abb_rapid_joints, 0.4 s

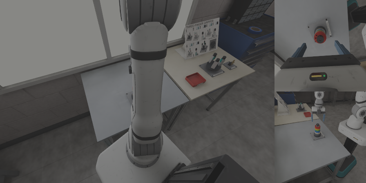R joints 35 12 129 0 39 85, 373 -217 198, 0 0 -100, -86 50 0, 99. Torso joints 532. Camera -19 103 755, 46 -38 -80, -64 -77 0
MoveAbsJ [34.9,11.8,129.3,0.4,38.9,85.1], vmax, fine, tool0;
g_MoveTo 99.4;
Set_torso [531.8];

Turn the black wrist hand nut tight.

MoveAbsJ [34.9,5.6,125.1,0.3,49.4,85.2], vmax, fine, tool0;
g_MoveTo 109.9;
